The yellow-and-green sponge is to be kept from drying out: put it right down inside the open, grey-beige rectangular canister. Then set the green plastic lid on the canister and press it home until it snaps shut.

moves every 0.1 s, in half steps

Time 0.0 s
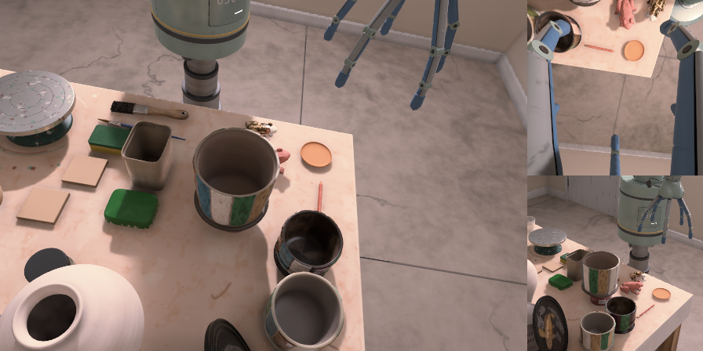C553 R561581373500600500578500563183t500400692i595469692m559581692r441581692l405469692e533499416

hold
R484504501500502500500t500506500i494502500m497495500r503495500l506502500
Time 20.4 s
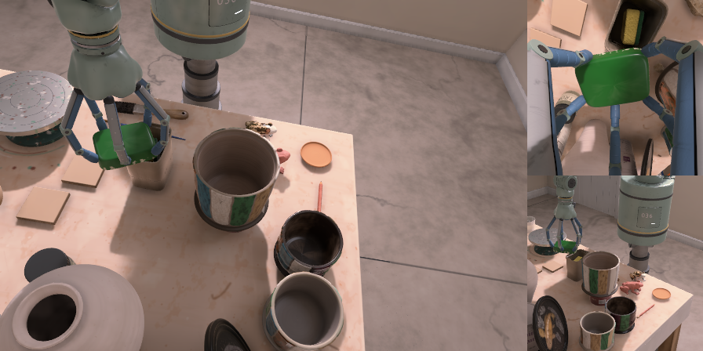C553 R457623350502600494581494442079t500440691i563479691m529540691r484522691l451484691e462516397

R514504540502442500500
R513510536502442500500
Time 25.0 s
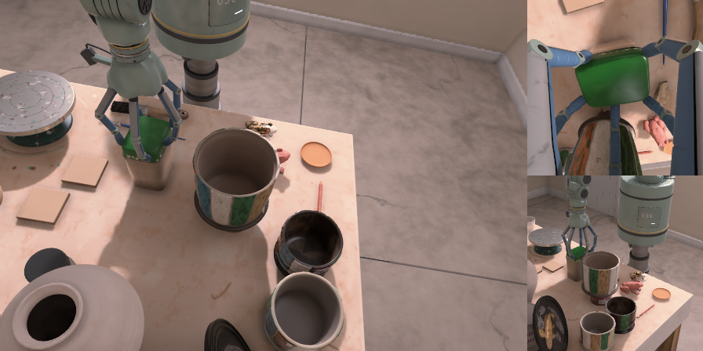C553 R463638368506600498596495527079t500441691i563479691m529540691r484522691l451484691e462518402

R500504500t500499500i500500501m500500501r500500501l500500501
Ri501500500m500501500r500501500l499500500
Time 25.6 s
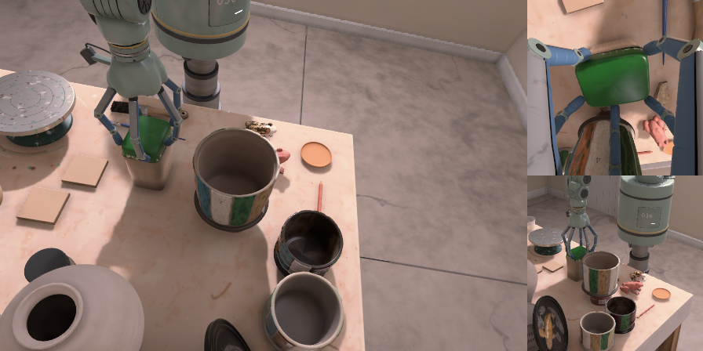C553 R463638369506600498596495527087t500436691i567478692m531543691r482525692l447483691e462518402

R500494500t500488500i512496500m510514500r487518500l486495500
R500478500t500485500i515495500m511515500r482525500l484495500
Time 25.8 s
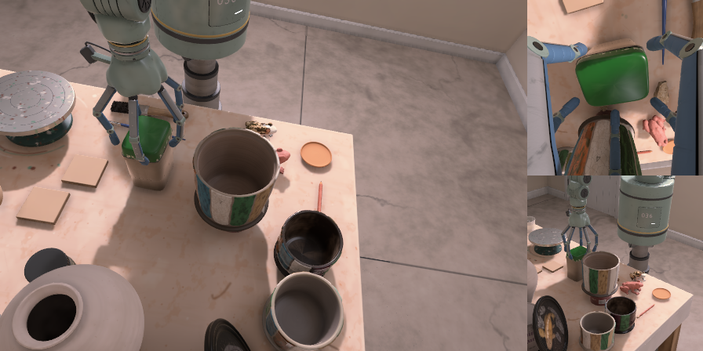C553 R463637369506600498596495527105t500430691i573476692m537551691r475534692l439480692e462518402

R500456500t500486500i514496500m509513500r482525499l486495500
R500428500t500493500i507498500r485521499
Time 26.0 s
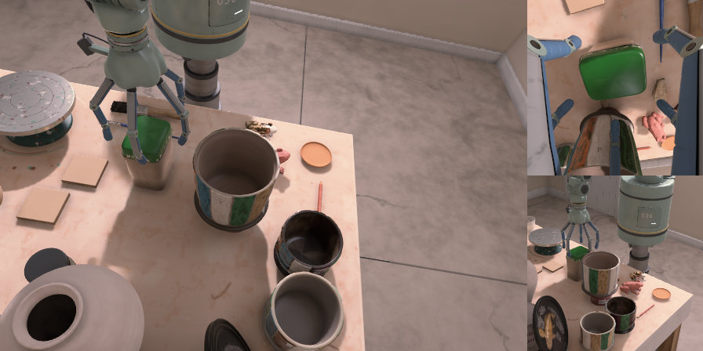C553 R463631369506600498596495527139t500418691i585472692m545562692r460555692l427476692e462514403

R500408500t500499500i501500500
R500404500t500503500i497501500
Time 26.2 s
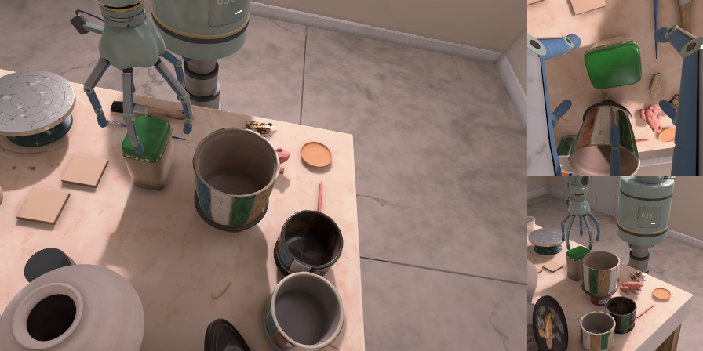C553 R463621369506600498596495527147t500418691i585472692m546564691r454563691l426476692e462507406

R500410498t500503500i496501500
R500432500i496501500
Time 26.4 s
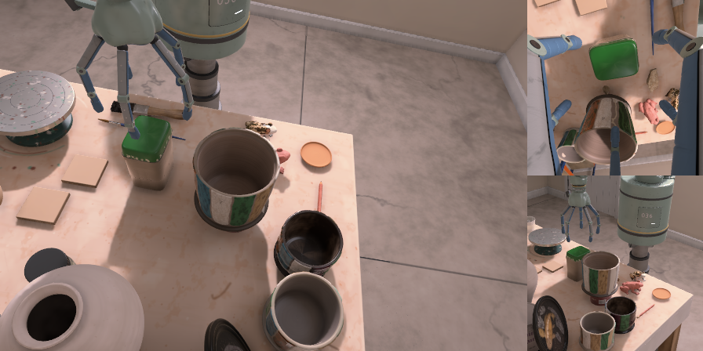C553 R463614369506600498596495527146t500420691i583473692m546564691r454563691l425476692e463500409

R502456500i496501500
R502478500i496501500
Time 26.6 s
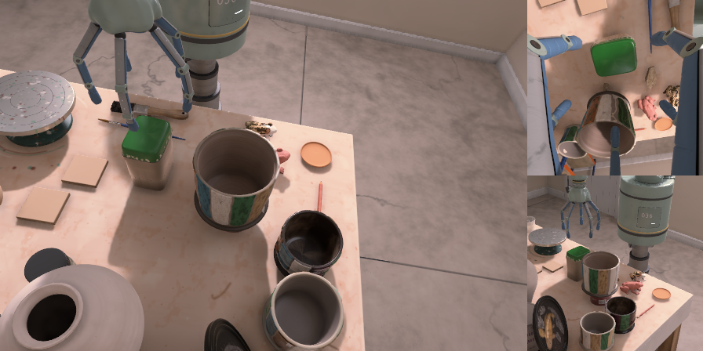C553 R463609369506600498596495527146t500421691i580474692m546564691r454563691l425476692e463497411

Ri496501500
Ri496501500
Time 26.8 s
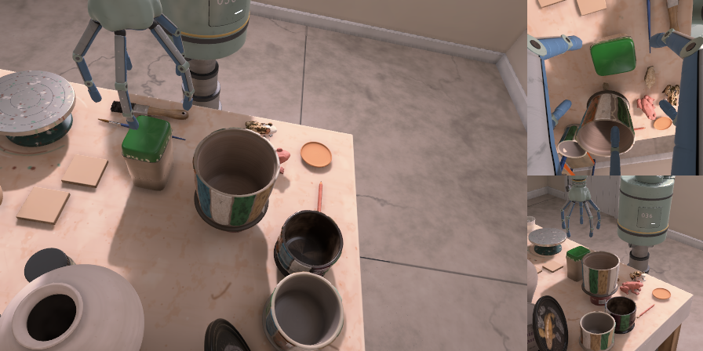C553 R463608369506600498596495527146t500421691i577475692m546564691r454563691l425476692e463497411

hold
hold
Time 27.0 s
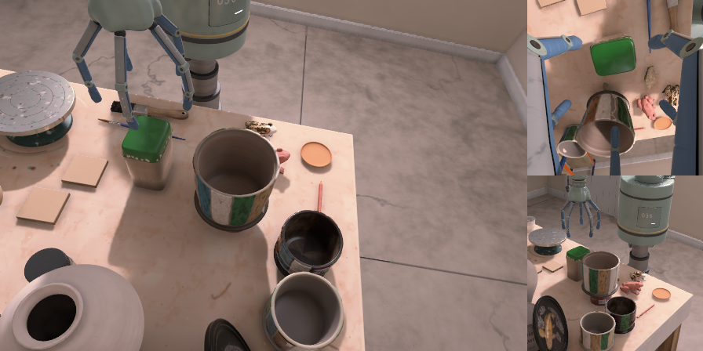C553 R463608369506600498596495527146t500421691i576475692m546564691r454563691l425476692e463497411

hold
hold
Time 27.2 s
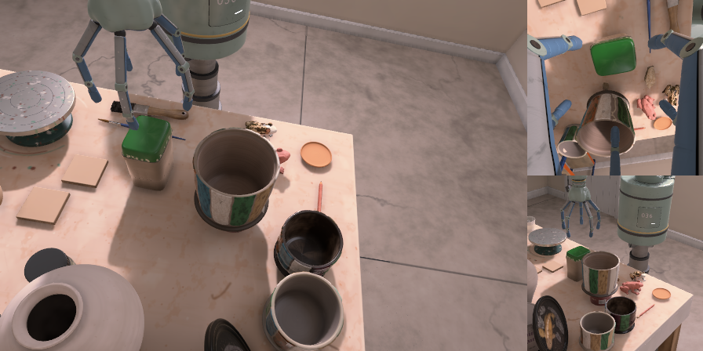C553 R463608369506600498596495527146t500421691i575476692m546564691r454563691l425476692e463497411

hold
hold
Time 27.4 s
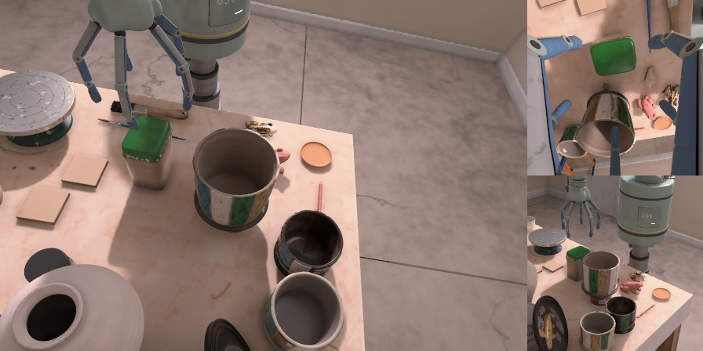C553 R463608369506600498596495527146t500421691i575476692m546564691r454563691l425476692e463497411

hold
hold
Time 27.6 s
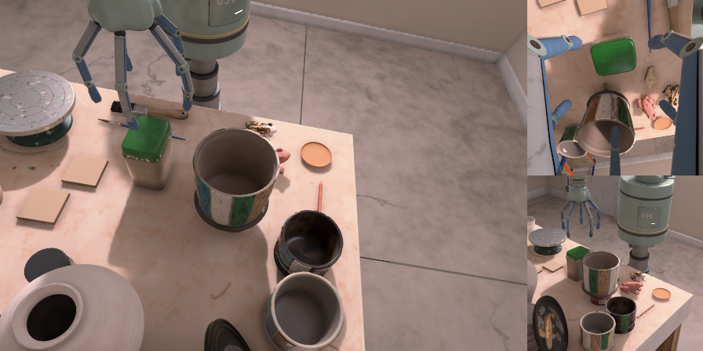C553 R463608369506600498596495527146t500421691i575476692m546564691r454563691l425476692e463497411

done
